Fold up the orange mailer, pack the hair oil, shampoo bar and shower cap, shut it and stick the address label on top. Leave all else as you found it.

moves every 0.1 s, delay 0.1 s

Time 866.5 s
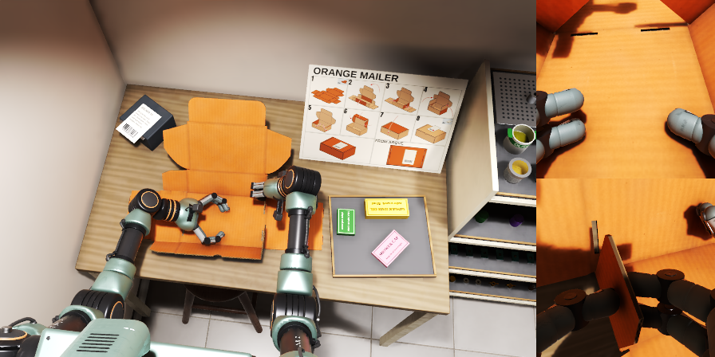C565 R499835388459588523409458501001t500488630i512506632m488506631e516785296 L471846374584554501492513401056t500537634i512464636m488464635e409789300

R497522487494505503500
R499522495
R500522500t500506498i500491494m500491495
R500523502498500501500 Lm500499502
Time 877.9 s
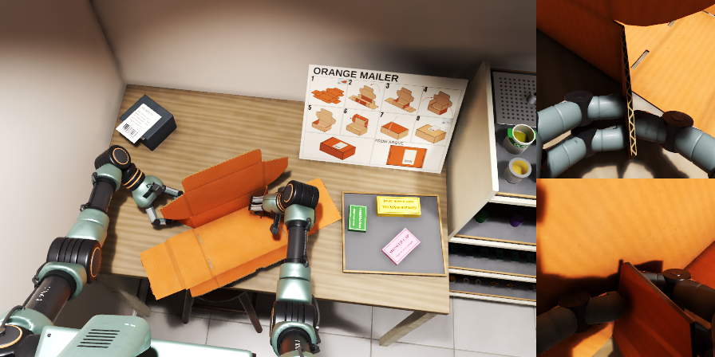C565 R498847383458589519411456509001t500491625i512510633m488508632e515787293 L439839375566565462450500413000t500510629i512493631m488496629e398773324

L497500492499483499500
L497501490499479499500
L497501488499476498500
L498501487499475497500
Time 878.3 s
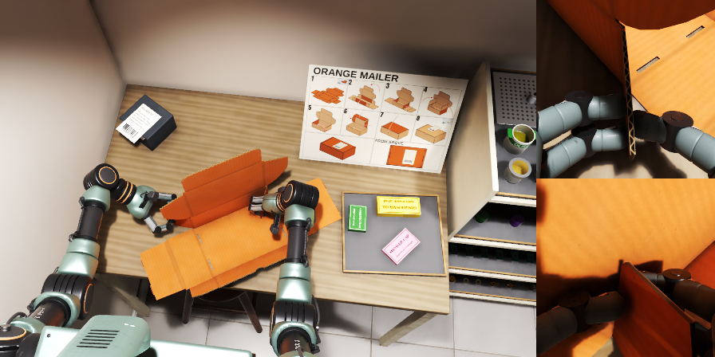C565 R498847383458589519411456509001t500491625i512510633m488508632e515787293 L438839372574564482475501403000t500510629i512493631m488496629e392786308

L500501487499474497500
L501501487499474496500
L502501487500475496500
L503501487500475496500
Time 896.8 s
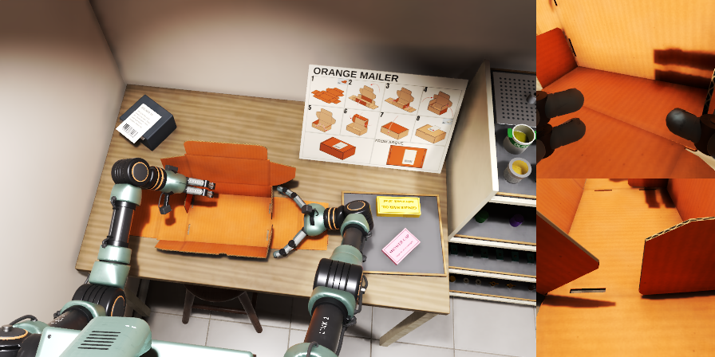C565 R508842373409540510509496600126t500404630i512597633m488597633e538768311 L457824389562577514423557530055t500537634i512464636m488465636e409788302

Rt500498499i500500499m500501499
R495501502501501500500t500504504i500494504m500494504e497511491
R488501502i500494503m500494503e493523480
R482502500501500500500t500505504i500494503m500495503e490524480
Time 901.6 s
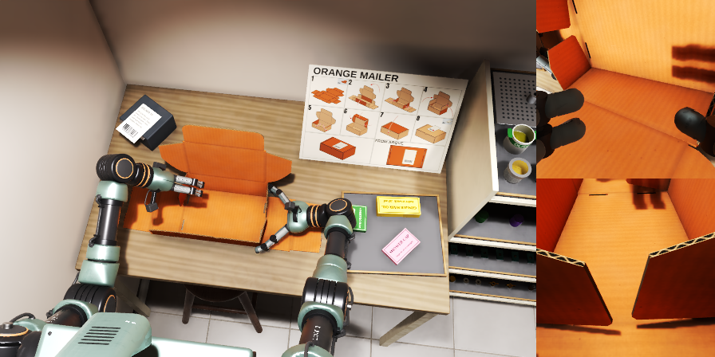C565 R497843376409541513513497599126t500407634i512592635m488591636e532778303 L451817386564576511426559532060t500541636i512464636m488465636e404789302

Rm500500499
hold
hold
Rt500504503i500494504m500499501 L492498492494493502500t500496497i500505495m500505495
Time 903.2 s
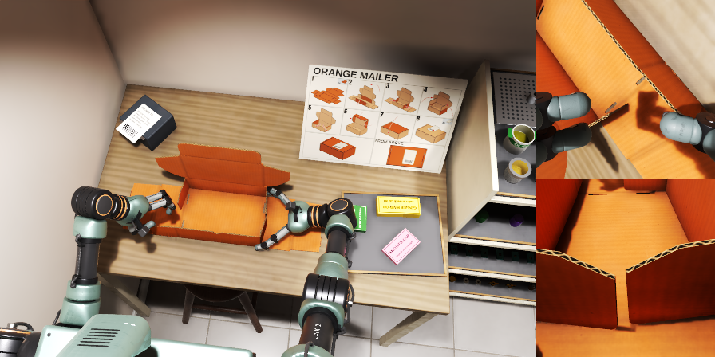C565 R497843376409540513512497599126t500414638i512583640m488582641e533776305 L433818367547586519430550449044t500531629i512470630m488470630e396796282

R504502498
hold
R502503497
hold
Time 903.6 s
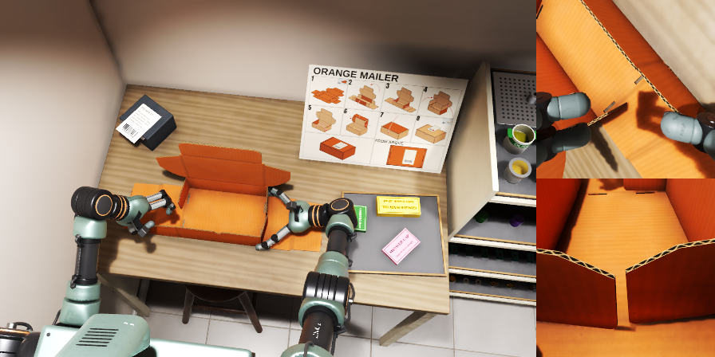C565 R498843376409540513513497599126t500414638i512583640m488581641e533775306 L433818367547586519430550449045t500532629i512470630m488470630e396796282

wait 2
Rt500514507i500490505m500489505
L501500500
L501500501
hold
L501499500
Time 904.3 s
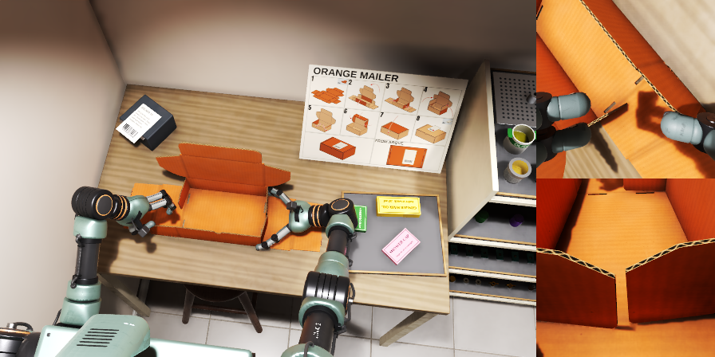C565 R498843376409540513513497599126t500413638i512583641m488581641e533775306 L433818367547586519430550449045t500532629i512470630m488470630e396796282

hold
hold
L500514491502499500500
L500529485503499499500
Ri500491504 L501538489503501497500
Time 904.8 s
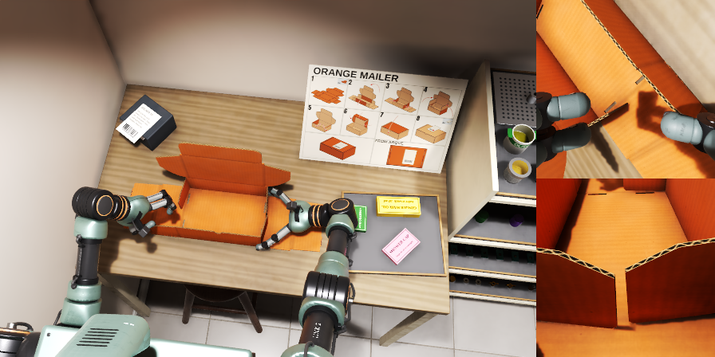C565 R498843376409540513513497599126t500413638i512583641m488581641e533775306 L433820366547586520430550449045t500532629i512470630m488470630e396796280

L503536502502504496500
L509525518500511496500
L517511530499520497500
L526503526503528496500
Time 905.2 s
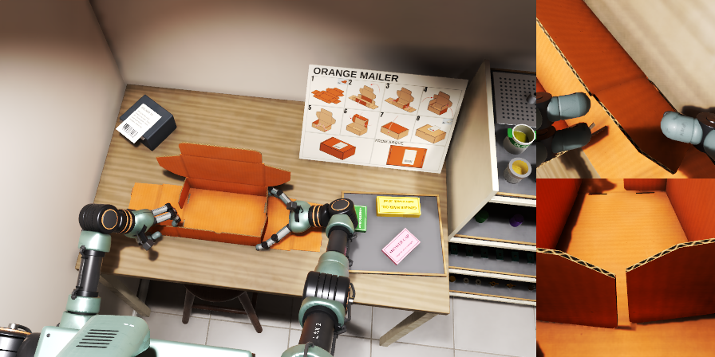C565 R498843376409540513513497599126t500414638i512583640m488581641e533775306 L435834367553583518429555456045t500532629i512470630m488470630e395797278

L533501514507532493500t500499500
L537500500508530488500
L537498492507525484500
Rt500514506i500491504m500488505 L534497486505516482500
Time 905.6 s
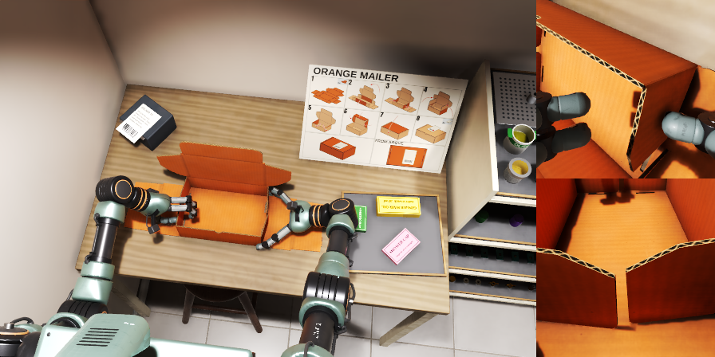C565 R499843377410540513513497599126t500413638i512583640m488581641e533775305 L447835373565576499424564493046t500533629i512470630m488470630e401792295

L526497484502508484500
L515498488501502490500
L503498497500500497500t500499500
L491496506500500505500
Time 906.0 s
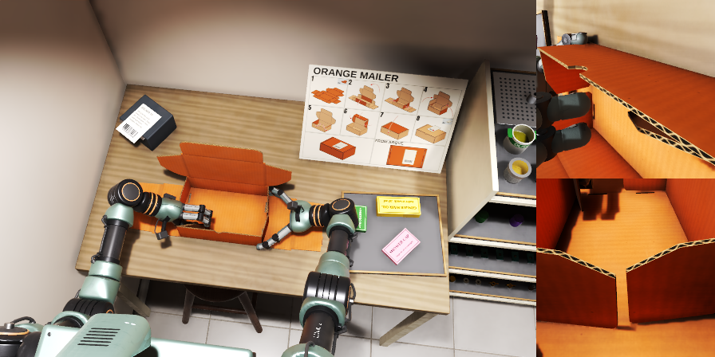C565 R499843376409540513513497599126t500414638i512584640m488582641e533775305 L459834368579561491439579507045t500532629i512470630m488470630e403792294

Rt500513506m500486505 L480492513501499511500
L470482516500495515500t500499500
L468474517499493515500t500499501
L476474523503495513500t500500501
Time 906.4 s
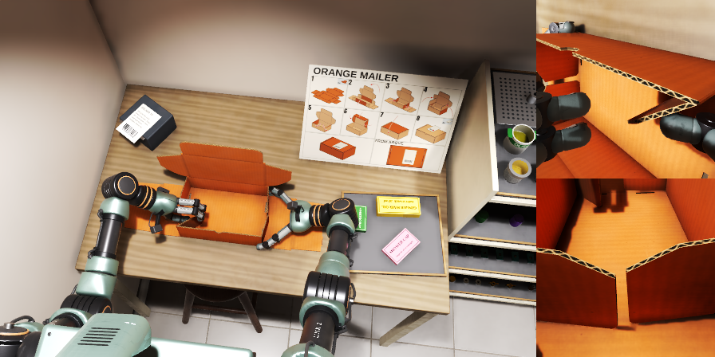C565 R499844377409540513513497599126t500414638i512583640m488581641e533775306 L451831372570571493429571505044t500531629i512470630m488470630e401791297

L487481528508499511500t500501500
L493492533511503511500
L495505533511506509500
L498522521507505503500
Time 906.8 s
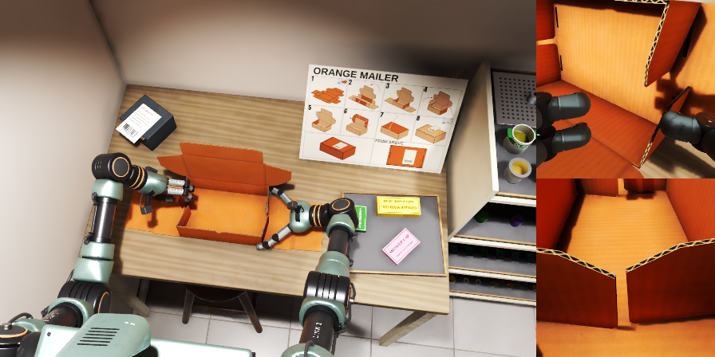C565 R499843377409540513513497599126t500414638i512583640m488581641e533775306 L444823384557582502418556509045t500531630i512470630m488469630e402788305

L503534506503503496500
L514528496502504489500
L526514493504507485500
L533502496508509483500
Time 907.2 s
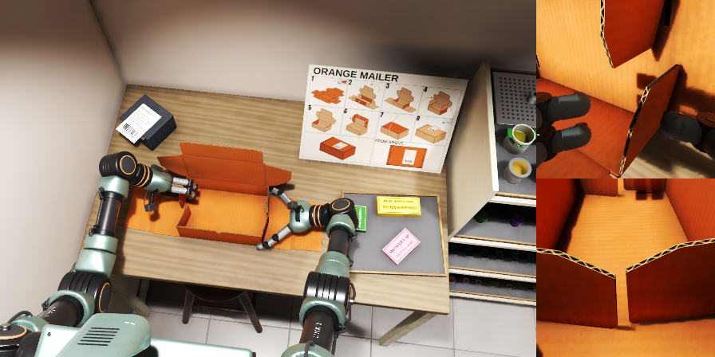C565 R499844377409540513513497599126t500414638i512583640m488581641e533775305 L446834389560580503421559519045t500532630i512470630m488469630e402786308

L533496501512510482500
L531496505514510483500
L526497507513509486500
L516498505508506492500
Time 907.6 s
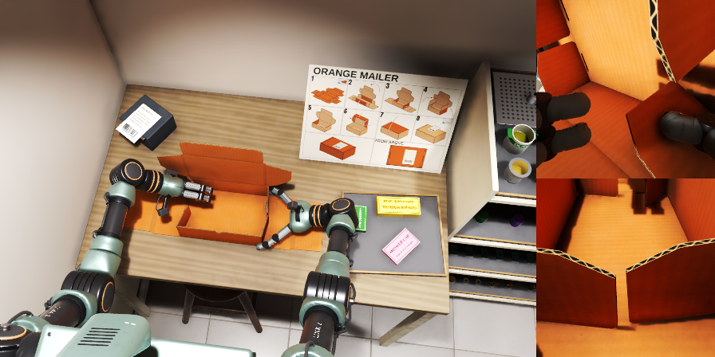C565 R499843377409540513513497599126t500414638i512583640m488581641e533775306 L460834390579562504442571539045t500532629i512470630m488469630e404785309

Rt500513506i500492504m500485506 L503498501502501498500
L487496495493495506500
L473491491485489513500
L462481493480483518500
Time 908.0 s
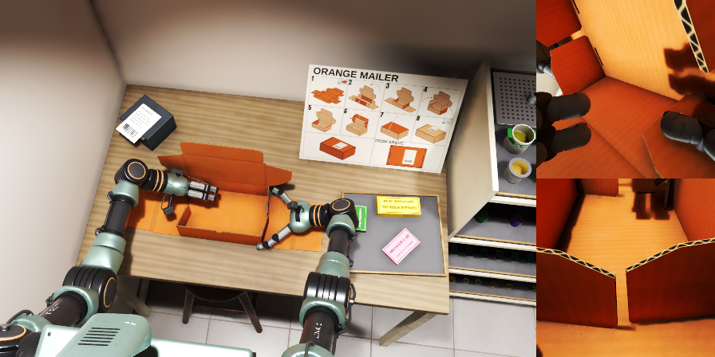C565 R499844377409540513513497599126t500414638i512584640m488581641e533775305 L462833390581559504445572542045t500532629i512470630m488470630e404784310

L457472495477478521500
L458472488473472519500
L462478479471468515500
L465485475472465513500
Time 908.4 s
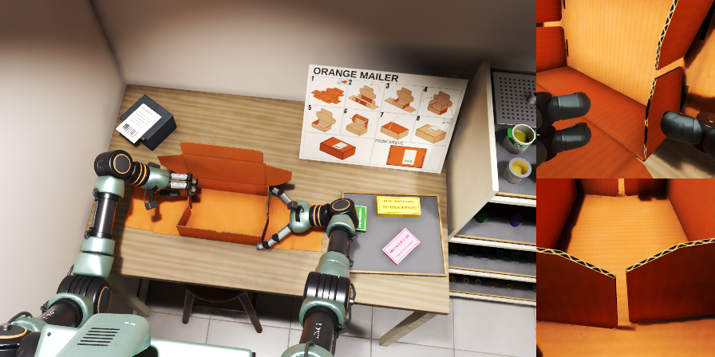C565 R499844377409540513513497599126t500414638i512584640m488581641e533775305 L444823387561579504421561497045t500532629i512470630m488469630e400787306

L466487476473461513500
L470491481475459512500
L474494486477458511500
L477498491479457510500
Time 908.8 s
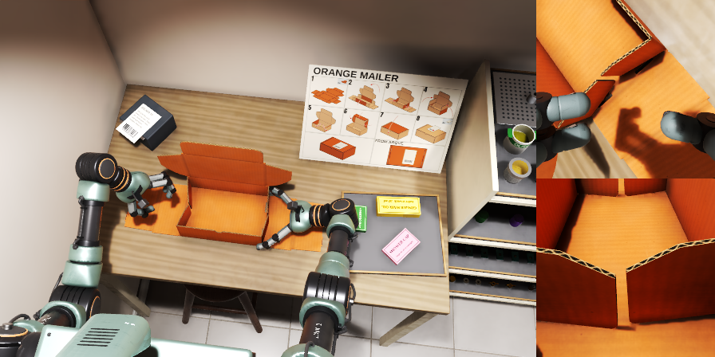C565 R499844377410540513513497599126t500414638i512584640m488581641e533775305 L430818377545589500432534435045t500532629i512470630m488469630e395790301

L480501496482456509500
L482504500483454508500
L485507503485453507500
L486511506486454506500
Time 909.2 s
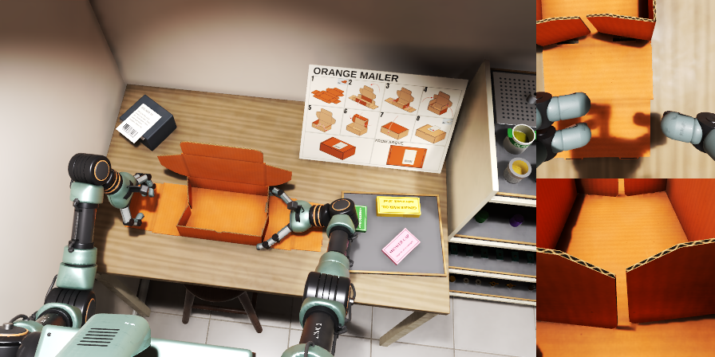C565 R499844377410540513513497599126t500414638i512584640m488581641e533775305 L421819375533594500487504401045t500532629i512470630m488469630e393790300

Rt500512506i500493503m500484506 L486514507486454506500
L486518508487454506500
L486522510488453505500
L487527511488453505500
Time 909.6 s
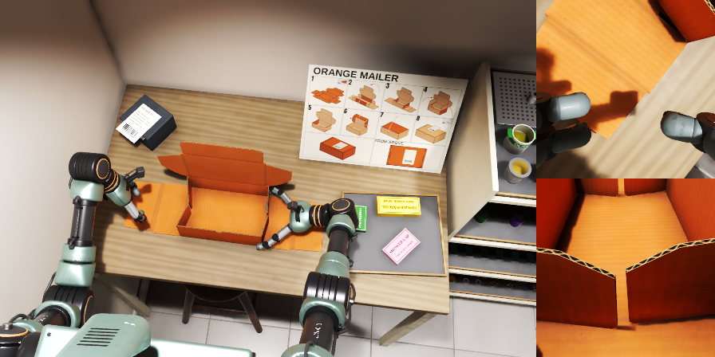C565 R499844377410540513513497599126t500413638i512583640m488581641e533775305 L414825378525597499553486416045t500532629i512470630m488469630e392789302

L487529512489454505500
L490528511492460504500
L492523508494469504500
L496513504497482502500
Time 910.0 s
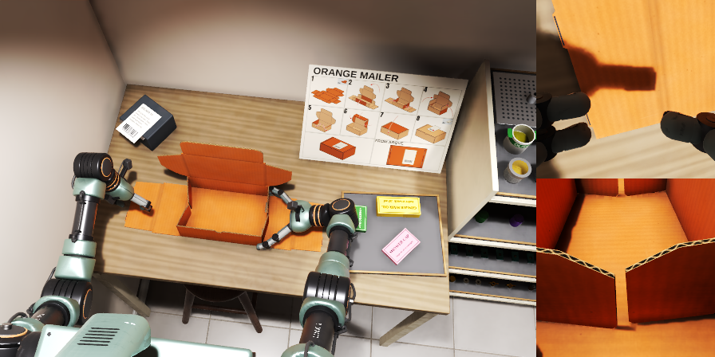C565 R499844377410540513513497599126t500413638i512583640m488581641e533775305 L409837383519598498593481469045t500532629i512470630m488469630e392787305

L499504501
hold
hold
L500509502
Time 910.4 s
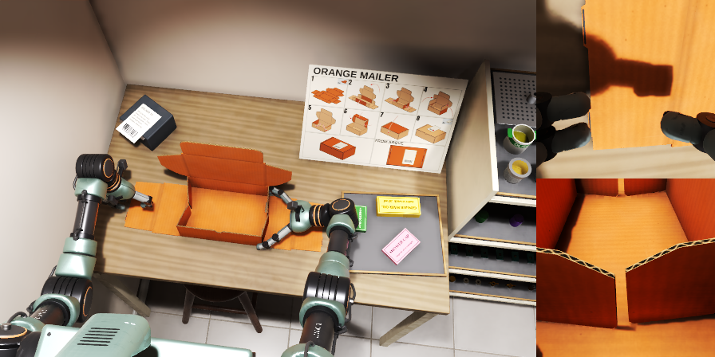C565 R499844377410540513513497599126t500413638i512583640m488581641e533775305 L408841384518598498597482485045t500532629i512470630m488469630e392787306

Rm500483506 L500518505500501500500
L501518504
L502513501
L502507499
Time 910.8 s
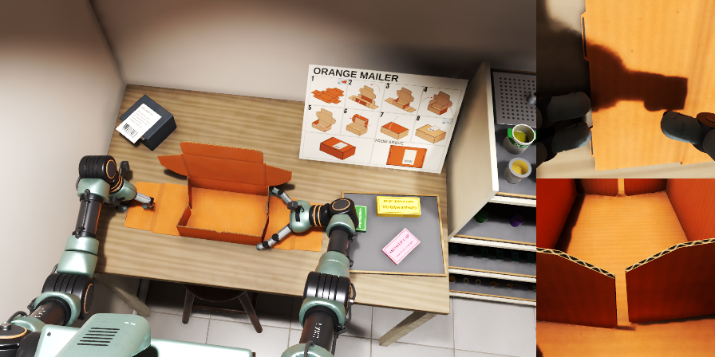C565 R499844377410540513513497599126t500413638i512583640m488581642e533775305 L408847386518598497597482484045t500532629i512470630m488469630e392786308

hold
L504500499m500500501
L506500498i500500501
L508500498
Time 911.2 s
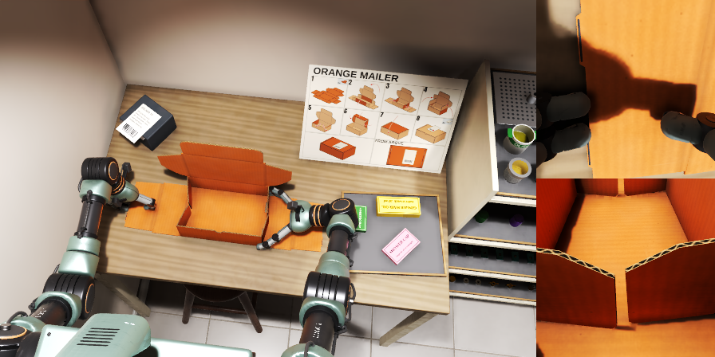C565 R499844377410541513513497599126t500413638i512583640m488581642e533775305 L408848386517598498597482484045t500532629i512469630m488469630e393786308

L509501498
L509501498
L509500498i500504500m500503500
L508499498i500506500m500505500
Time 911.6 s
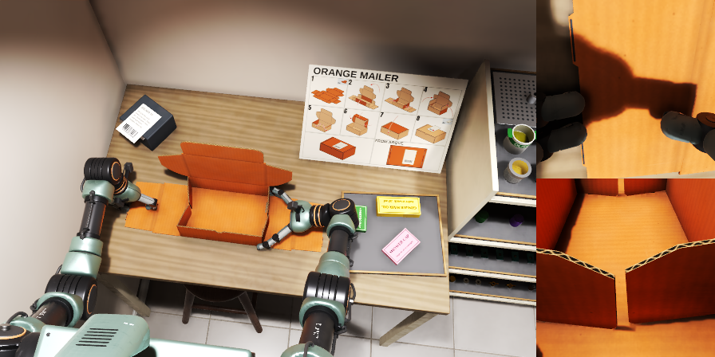C565 R499844377410541513513497599126t500413638i512583640m488581641e533775305 L410848386517599498597483484049t500532629i512466631m488466631e394786307

L507498498i500507499
L506496498i500508499m500507499
L506493498i500510498m500508498
L506490499500500497500m500509498
